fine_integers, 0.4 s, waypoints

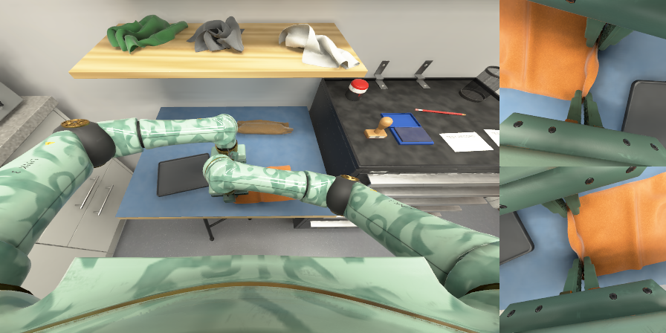R 354 58 835, 16 -3 -99, 6 -100 4, 7. L 447 63 834, -7 -6 -100, -6 100 -5, 7. Base. Head 0 58. Camera 126 0 1382, 53 0 -85, 0 -100 0
35385,5753,83529,30907,1004,2526,701,44747,6343,83393,914,-30686,850,660,0,0,0,-10,10126

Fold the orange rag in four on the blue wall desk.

35371,5171,85903,30884,957,2502,603,44648,5635,85764,907,-30632,900,555,-7,1,0,-10,10118
